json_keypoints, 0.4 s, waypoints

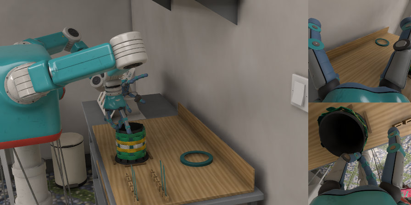R 330 -137 977, 4 2 -100, -96 -27 -5, 0, tips 0 -5 123, 79 0 120, 0 5 123, -86 0 117. L 511 141 1012, 70 -70 -14, -43 -57 70, 126, tips 0 94 109, 92 0 111, 0 -94 110, -95 0 109. Base. Camera -1 -1533 1492, 31 91 -29, 94 -34 -4
{"right": {"points": [325.2, -139.3, 1097.2, 340.0, -134.5, 977.7, 320.7, -139.9, 976.8], "thumb": [0.0, -5.3, 123.1], "index": [79.3, 0.0, 120.2], "middle": [0.0, 5.3, 123.0], "ring": [-86.4, 0.0, 116.6]}, "left": {"points": [427.1, 225.4, 1029.1, 479.0, 99.2, 1062.7, 542.4, 182.8, 961.0], "thumb": [0.0, 93.8, 108.7], "index": [92.1, 0.0, 110.5], "middle": [0.0, -93.7, 109.5], "ring": [-94.6, 0.0, 109.0]}, "base": [0.0, 0.0, 0.000]}

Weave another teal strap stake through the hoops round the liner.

{"right": {"points": [325.2, -139.3, 1093.1, 340.0, -134.5, 973.7, 320.7, -139.9, 972.8], "thumb": [0.0, 0.7, 120.4], "index": [79.0, 0.0, 120.4], "middle": [0.0, -2.9, 117.8], "ring": [-86.4, 0.0, 116.7]}, "left": {"points": [426.7, 225.6, 1029.8, 478.8, 99.3, 1062.3, 541.7, 183.5, 960.8], "thumb": [0.0, 93.3, 108.8], "index": [93.8, 0.0, 109.2], "middle": [0.0, -94.0, 109.2], "ring": [-94.0, 0.0, 109.0]}, "base": [0.3, 0.0, -0.001]}
